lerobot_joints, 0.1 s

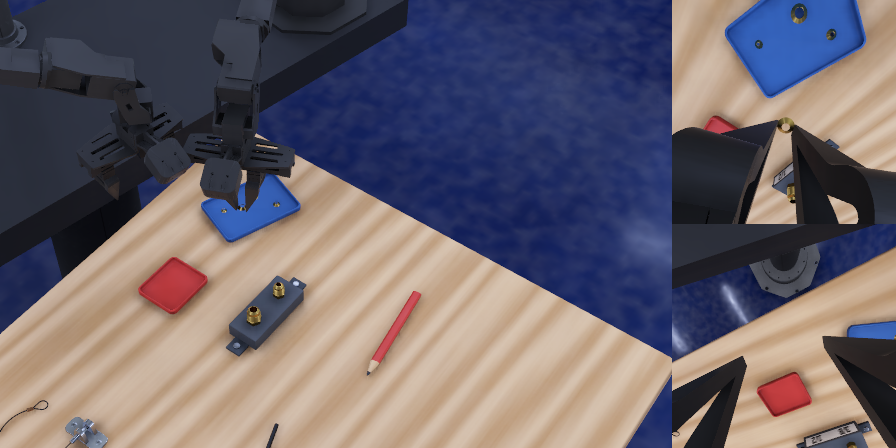R joints 60 26 82 2 74 60, 284 -61 106, -4 -1 -100, 1 100 -1, 66. L joints 52 40 61 0 72 -2, 405 34 90, 7 -8 -99, 81 59 1, 13. Camera 1274 -602 1282, -48 45 -75, 67 74 2
{"right_j1.pos": 60.5, "right_j2.pos": 26.5, "right_j3.pos": 81.5, "right_j4.pos": 2.1, "right_j5.pos": 73.6, "right_j6.pos": 60.2, "right_grip.pos": 100, "left_j1.pos": 51.8, "left_j2.pos": 40.2, "left_j3.pos": 61.0, "left_j4.pos": -0.3, "left_j5.pos": 72.5, "left_j6.pos": -2.0, "left_grip.pos": 20}

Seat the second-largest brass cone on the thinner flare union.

{"right_j1.pos": 60.5, "right_j2.pos": 26.5, "right_j3.pos": 81.5, "right_j4.pos": 2.1, "right_j5.pos": 73.6, "right_j6.pos": 60.2, "right_grip.pos": 100, "left_j1.pos": 50.0, "left_j2.pos": 44.6, "left_j3.pos": 51.4, "left_j4.pos": -0.3, "left_j5.pos": 73.4, "left_j6.pos": -2.3, "left_grip.pos": 19}
